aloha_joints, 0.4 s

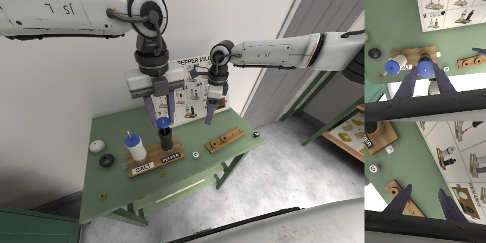R joints 108 38 -113 87 -75 79 -19, 518 -221 86, 0 0 -100, 90 -43 0, 72. L joints 118 9 -103 87 -62 84 -95, 428 -13 187, 0 0 -100, 21 -98 0, 45. Torso joints 359. Base. Camera 148 -17 468, 68 -14 -72, -21 -98 0
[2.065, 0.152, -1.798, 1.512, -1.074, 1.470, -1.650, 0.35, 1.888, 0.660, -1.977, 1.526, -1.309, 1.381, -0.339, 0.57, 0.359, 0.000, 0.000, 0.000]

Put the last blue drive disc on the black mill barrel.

[2.023, 0.149, -1.853, 1.558, -1.116, 1.388, -1.627, 0.28, 1.889, 0.661, -1.977, 1.527, -1.309, 1.381, -0.339, 0.57, 0.359, 0.000, 0.000, 0.000]
